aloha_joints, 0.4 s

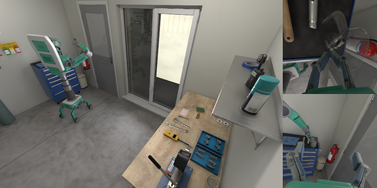R joints 157 60 64 128 102 15 29, 403 -124 1425, 56 83 -7, 83 -55 6, 116. L joints 145 -2 -37 102 54 -38 27, 539 507 1084, 39 3 -92, 92 7 39, 5. Torso joints 335. Base. Camera -1514 -2055 2036, 77 27 -58, 33 -94 0
[2.522, -0.031, -0.647, 1.784, 0.949, -0.665, 0.468, 0.04, 2.743, 1.046, 1.118, 2.236, 1.780, 0.255, 0.508, 1.00, 0.335, 0.000, 0.000, 0.000]

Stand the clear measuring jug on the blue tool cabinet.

[2.521, -0.039, -0.657, 1.774, 0.936, -0.689, 0.487, 0.30, 2.743, 1.046, 1.118, 2.236, 1.780, 0.255, 0.508, 1.00, 0.335, 0.000, 0.000, 0.000]
